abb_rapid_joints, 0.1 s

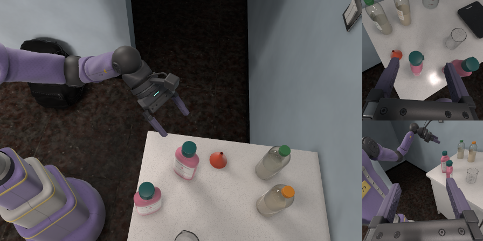R joints 53 43 -19 86 -43 89 -49, 348 -121 443, -15 99 -7, 98 15 -10, 68. L joints 4 48 43 104 -129 81 -11, 348 462 315, 77 17 -61, 17 -98 -6, 68. Torso joints 562. Camera 591 240 898, -35 35 -87, 63 78 7
T_ROB_R: MoveAbsJ [52.9,43.1,-18.9,85.7,-42.9,88.9,-49.3], vmax, fine, tool0;
T_ROB_R: g_MoveTo 68.0;
T_ROB_L: MoveAbsJ [3.8,47.8,42.6,104.0,-128.6,81.0,-10.6], vmax, fine, tool0;
T_ROB_L: g_MoveTo 67.9;
Set_torso [562.4];

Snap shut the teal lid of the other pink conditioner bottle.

T_ROB_R: MoveAbsJ [53.0,43.0,-18.9,85.6,-42.9,88.9,-49.3], vmax, fine, tool0;
T_ROB_L: MoveAbsJ [3.3,47.9,43.4,105.1,-128.1,82.0,-10.2], vmax, fine, tool0;
